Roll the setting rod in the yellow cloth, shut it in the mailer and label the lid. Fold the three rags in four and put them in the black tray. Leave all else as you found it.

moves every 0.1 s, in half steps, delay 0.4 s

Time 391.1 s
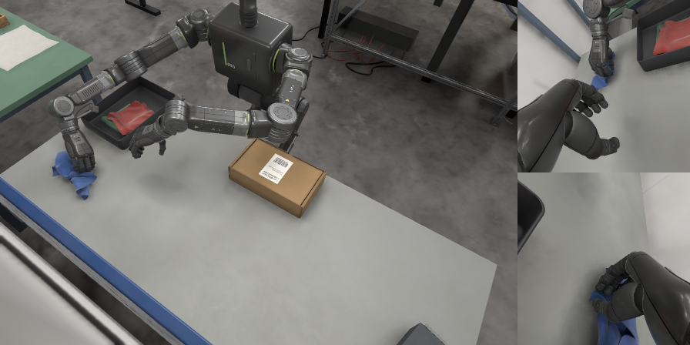C553 R350757444485597482567497426010t515534624i521558626m504558626r487557622l473563609e383710530 L418720433492600501599508489050t515485625i521420625m504421625r487420622l472418609e521689437

R503498503500500497500t500508499m500494499l500496500
Rt501510497i499493498m500497498l500493500
Rt502523491i498486495m501494496l500494500
Rt504534484i497480491m501491495
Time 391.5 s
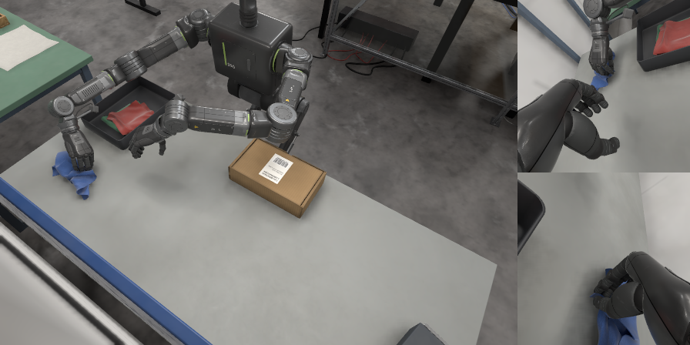C553 R350757444485597482567496426000t515537625i521552626m504552626r487551622l473558609e383710531 L418720433492600501599508489050t515485625i521420625m504421625r487420622l472418609e521689437

Rt505536482i498478490m501490495
hold
hold
R504494502
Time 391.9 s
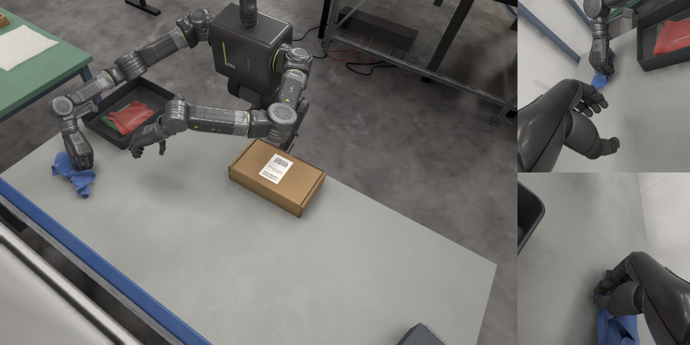C553 R350757444486597482567496426000t515538625i521551626m504550626r487547622l472551609e383710530 L418720433492600501599508489050t515485625i521420625m504421625r487420622l472418609e521689437

R505486503
R505478503
R507470505
R507466505
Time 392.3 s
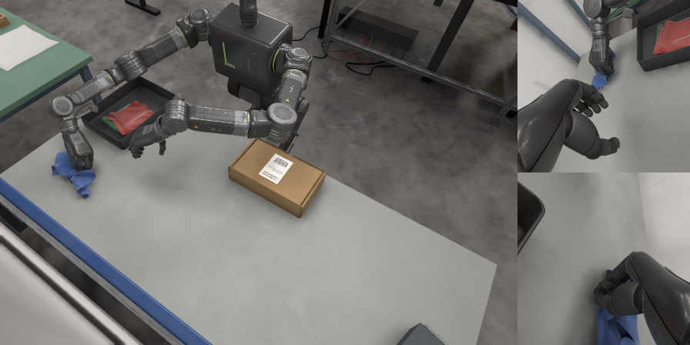C553 R350757444486597482567496426000t514540625i521550626m504550626r487547622l473549609e383710530 L418720433492600501599508489050t515485625i521420625m504421625r487420622l472418609e521689437

R508468506
R507474505
R505480503
R504486502
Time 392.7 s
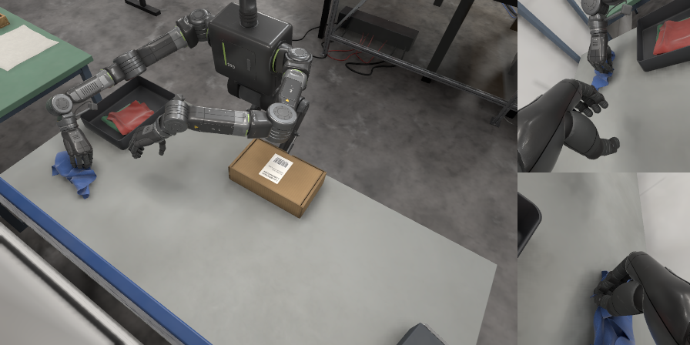C553 R350754444486597482567496426000t514540625i521550626m504550626r487547622l473549609e382709531 L418720433492600501599508489050t515485625i521420625m504421625r487420622l472418609e521689437

hold
hold
hold
hold
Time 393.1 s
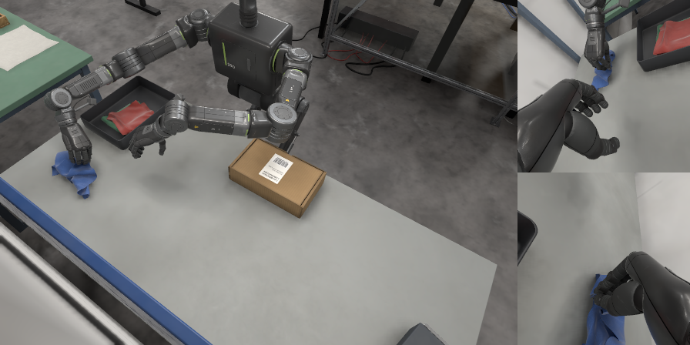C553 R351749445486597482567496426000t514540625i521550626m504550626r487547622l473549609e381708533 L418720433492600501599508489050t515485625i521420625m504421625r487420622l472418609e521689437

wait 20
R505482503499502498500 L510498499500500503500
R507466505497504497500 L517498496501500504500
R508446506497508497500e485482513 L526498491500498506500
R511434507498508494500 L531498490501500507500
R514426507496510493500 L534498487501500507500
R515426506496510493500 L534498487501500507500
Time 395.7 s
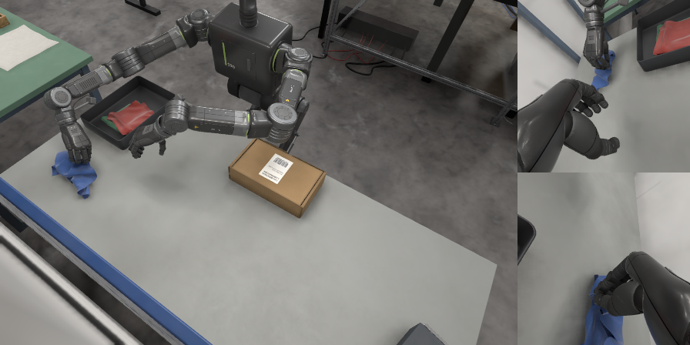C553 R351747445487597482567495426000t514540625i521550626m504550626r487547622l473549609e380708534 L418720433491600501599509489050t515485625i521420625m504421625r487420622l472418609e522689436

R517428504496510493500 L531498490501500507500
R517428504498510491500 L531498490501500507500
R518428503495508491500 L529498491502500506500
R519430505495508491500 L529498491502500506500
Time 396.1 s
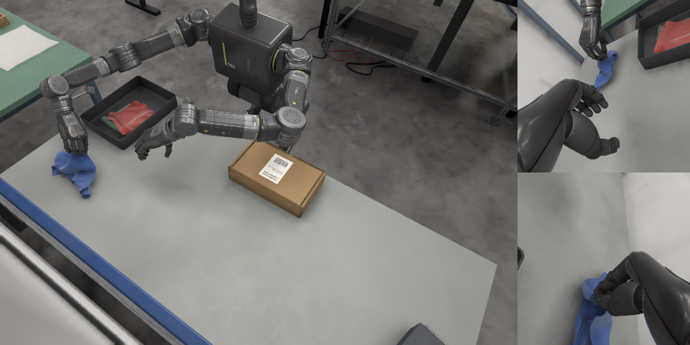C553 R353735446489597480562491422000t514540625i521550626m504550626r487547622l473549609e377705538 L423720430487599501599513490050t515485625i521420625m504421625r487420622l472418609e529691435

R522432505494506492500 L526498491500500506500
R524430503494506492500 L526498491500500506500
R527430501494506492500e497476505 L525498492501500504500e526504499
R530432498494508492500 L523498494501500504500e524502501
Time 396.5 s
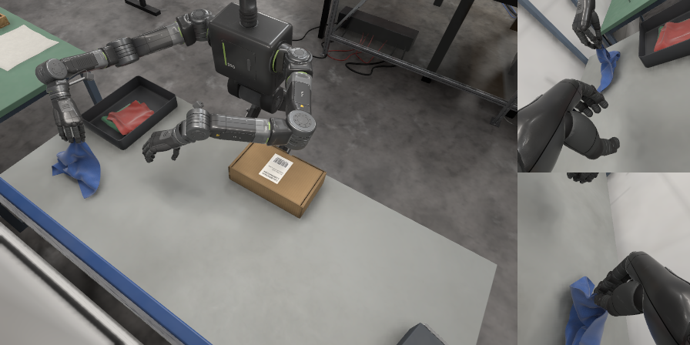C553 R356720446493597479556486418000t514540625i521550626m504550626r487547622l473549609e376701539 L429720428482598502598518490050t515485625i521420625m504421625r487420622l472418609e536694434

R533432499494508492500 L522498492500500506500e524504501
R534432500494506492500 L522498492500500506500
R534436500494506492500 L525500492501500504500
R536434499494506492500 L525498492502500506500
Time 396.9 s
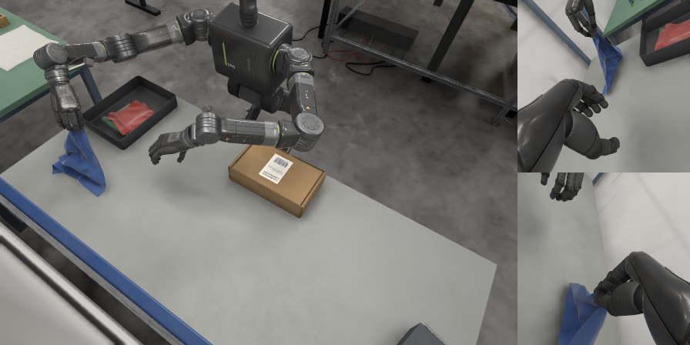C553 R360707447498597475551479417000t514540625i521550626m504550626r487547622l473549609e375697541 L434720426478598502597522490050t515485625i521420625m504421625r487420622l472418609e543695434

R538438499494506492500 L525498492502500506500
R538438499494504492500 L524498491500500506500
R538438502492504491500 L522498492500500506500
R538440502492502491500 L523498494501500504500
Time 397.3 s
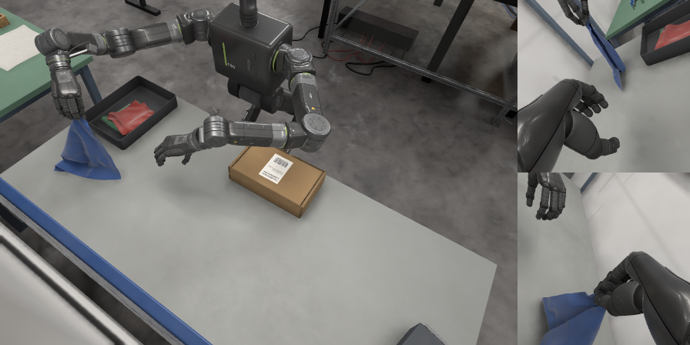C553 R367693446502596470545473415000t514540625i521550626m504550626r487547622l473549609e374693542 L438720424475597502596526490050t515485625i521420625m504421625r487420622l472418609e548696434

R543442501492502491500 L525498492501500504500
R545442501494502490500 L526498491500500506500
R547442503492502491500 L526498491500500506500
R545444501494502492500e506480495 L525498492502500506500
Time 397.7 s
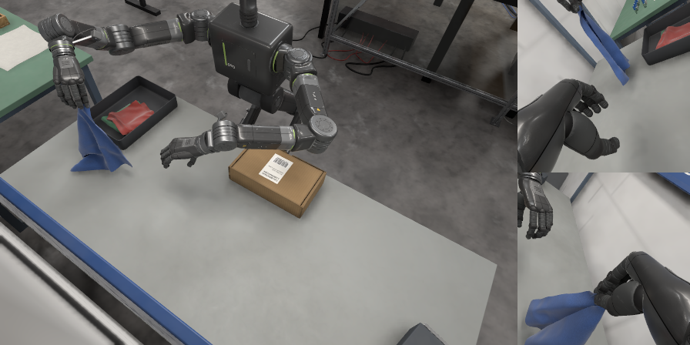C553 R375680445506594466541467415000t514540625i521550626m504550626r487547622l473549609e375689541 L443720422470596503595530490050t515485625i521420625m504421625r487420622l472418609e553698435

R548448501494502492500e505478496 L523498494502500506500
R548448501492502491500 L525500492500500506500
R541458502494502492500 L520498493
R530466501496502495500 L515498496500500503500
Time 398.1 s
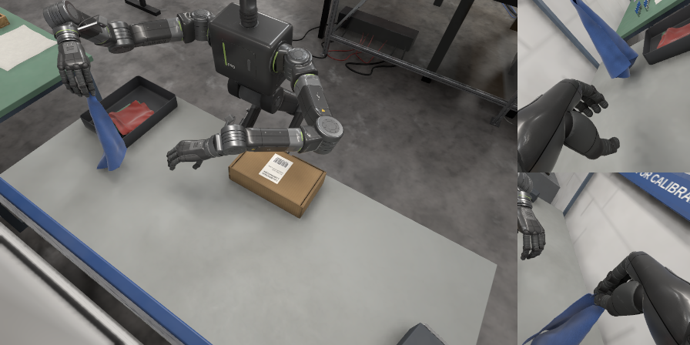C553 R384668445512591461537460416000t514540625i521550626m504550626r487547622l473549609e376686539 L448720420467594503594533490050t515485625i521420625m504421625r487420622l472418609e559700436

R517482501497502497500 L507498499
R505494503
hold
hold
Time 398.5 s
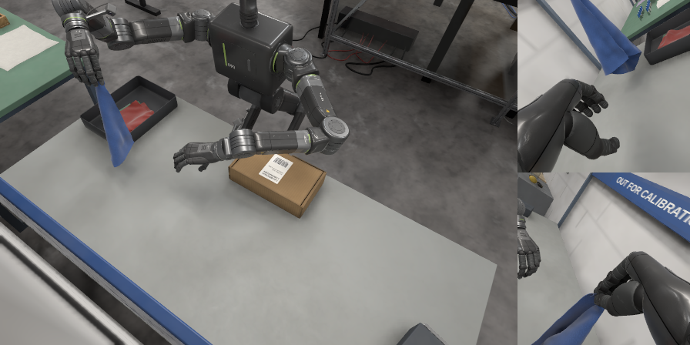C553 R393659445516589457533454418000t514540625i521550626m504550626r487547622l473549609e377682539 L453720418463593503593537491050t515485625i521420625m504421625r487420622l472418609e563702437

hold
hold
hold
hold
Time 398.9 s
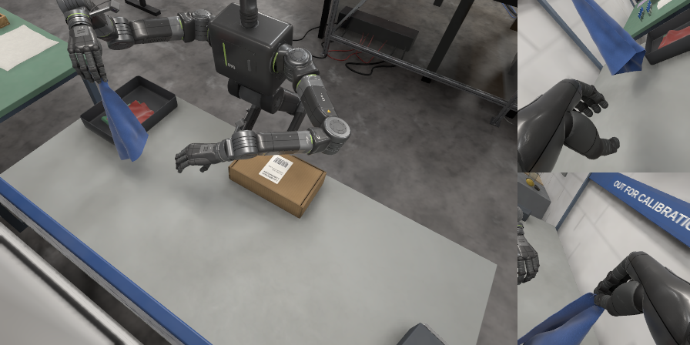C553 R395657445517588456532453418000t514540625i521550626m504550626r487547622l473549609e377681538 L453721418463593504592537491050t515485625i521420625m504421625r487420622l472418609e564702437

hold
hold
hold
R498498504 L498498504
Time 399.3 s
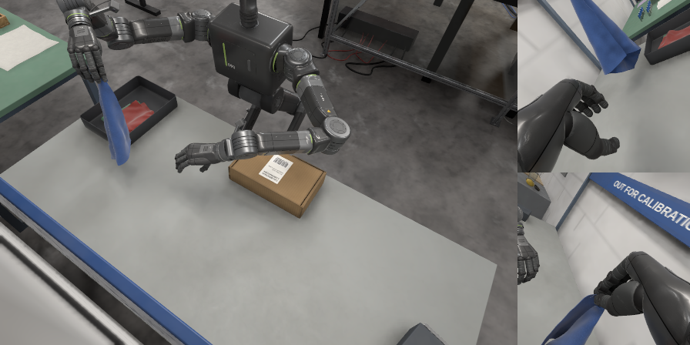C553 R395657445517588456532453418000t514540625i521550626m504550626r487547622l473549609e377681538 L453720418463593504592537491050t515485625i521420625m504421625r487420622l472418609e564702437

hold
hold
hold
hold
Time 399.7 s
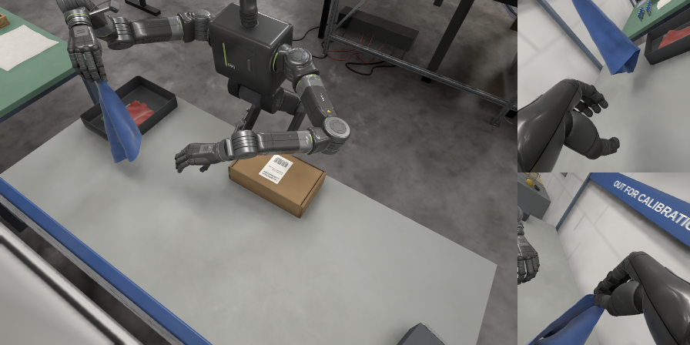C553 R395657445517588456532453418000t514540625i521550626m504550626r487547622l473549609e377681538 L453720418463593504592537491050t515485625i521420625m504421625r487420622l472418609e564702437

hold
hold
hold
hold
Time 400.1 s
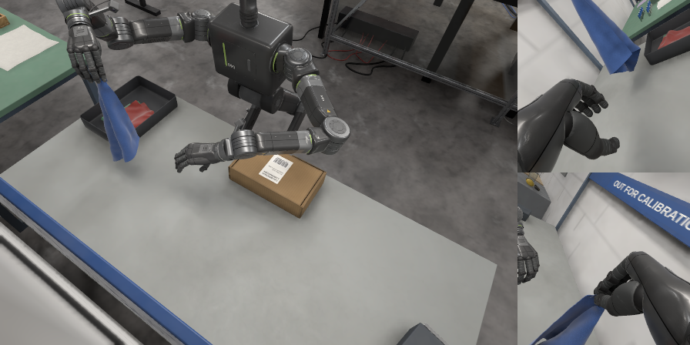C553 R395657445517588456532453418000t514540625i521550626m504550626r487547622l473549609e377681538 L453721418463593504592537491050t515485625i521420625m504421625r487420622l472418609e564702437

hold
hold
hold
hold
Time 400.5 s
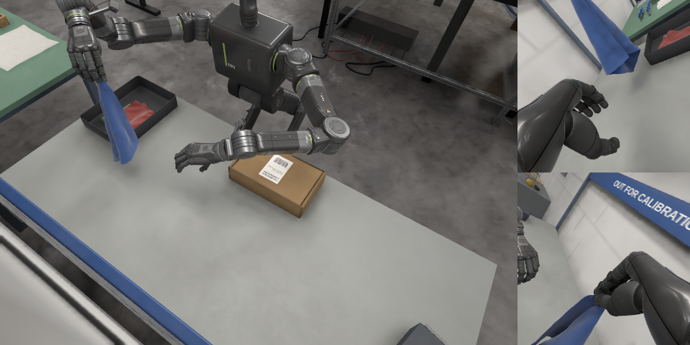C553 R395657445517588456532453418000t514540625i521550626m504550626r487547622l473549609e377681538 L453721418463593504592537491050t515485625i521420625m504421625r487420622l472418609e564702437

hold
hold
hold
hold
